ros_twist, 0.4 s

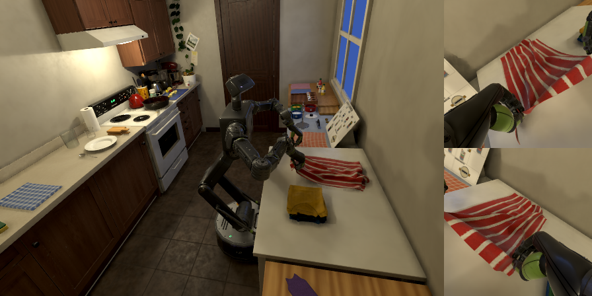R 396 -133 929, -14 20 -97, 98 13 -12, 0, tips 16 45 122, 21 58 126, 4 54 123, -12 52 121, -28 53 109. L 393 131 929, -14 -19 -97, -98 17 11, 0, tips 15 -43 123, 21 -55 126, 4 -53 125, -13 -48 122, -28 -51 109. Base. Camera 343 -1412 1795, -27 83 -49, 96 24 -11

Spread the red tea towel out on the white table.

right_twist: {linear: {x: -0.140, y: 0.003, z: -0.100}, angular: {x: -0.04, y: 0.28, z: 0.01}}
right_gripper: {position: 0.000}
right_thumb: {thumb_x: 0.000, thumb_y: 0.000, thumb_z: 0.000}
right_index: {index_x: 0.000, index_y: 0.000, index_z: 0.000}
right_middle: {middle_x: 0.000, middle_y: 0.000, middle_z: 0.000}
right_ring: {ring_x: 0.000, ring_y: 0.000, ring_z: 0.000}
right_little: {little_x: 0.000, little_y: 0.000, little_z: 0.000}
left_twist: {linear: {x: -0.137, y: 0.001, z: -0.100}, angular: {x: 0.06, y: 0.28, z: 0.01}}
left_gripper: {position: 0.000}
left_thumb: {thumb_x: 0.000, thumb_y: 0.000, thumb_z: 0.000}
left_index: {index_x: 0.000, index_y: 0.000, index_z: 0.000}
left_middle: {middle_x: 0.000, middle_y: 0.000, middle_z: 0.000}
left_ring: {ring_x: 0.000, ring_y: 0.000, ring_z: 0.000}
left_little: {little_x: 0.000, little_y: 0.000, little_z: 0.000}
cmd_vel: {linear: {x: 0.000, y: 0.000}, angular: {z: 0.000}}
